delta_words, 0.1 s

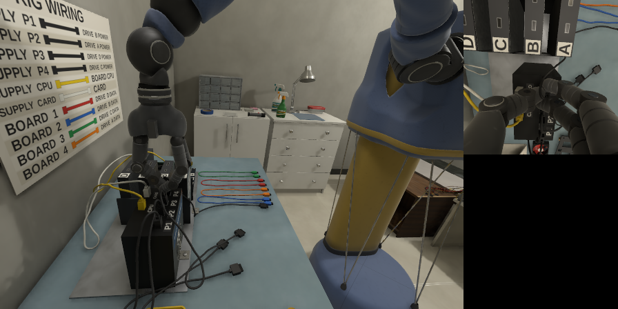R -134 259 398, 3 100 -2, 99 -3 10, 0, tips 0 -5 174, 15 12 177, -15 2 174. Base. Camera 1231, 3 41 91, 100 -7 0

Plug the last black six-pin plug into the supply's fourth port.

R down 6 near 1 tipaway 0t500512494i500486494m500494498 B500500500
